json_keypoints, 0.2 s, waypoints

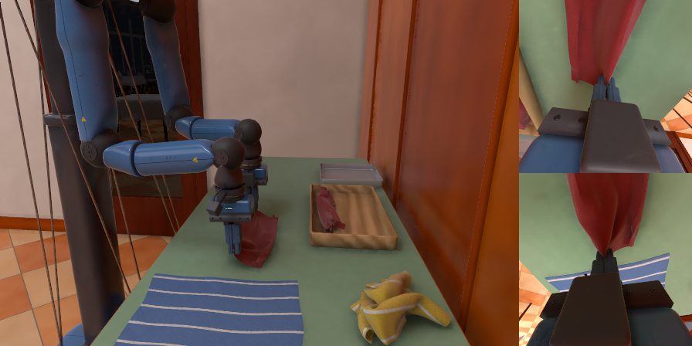R 407 -268 49, 4 0 -100, 100 0 4, 5. L 411 -13 49, 4 0 -100, -100 0 -4, 7. Base. Camera 568 -1043 468, -12 95 -29, 99 13 -1
{"right": {"points": [401.9, -267.5, 168.8, 394.5, -267.5, 48.3, 419.3, -267.6, 49.4]}, "left": {"points": [406.7, -13.0, 168.5, 398.2, -12.9, 48.1, 424.7, -13.0, 49.1]}, "base": [0.0, 0.0, 0.000]}

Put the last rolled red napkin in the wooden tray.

{"right": {"points": [399.8, -266.5, 174.5, 395.6, -267.3, 54.1, 415.6, -267.4, 55.1]}, "left": {"points": [404.6, -13.2, 175.1, 397.2, -13.5, 54.6, 423.3, -13.5, 55.9]}, "base": [0.0, -0.1, 0.000]}
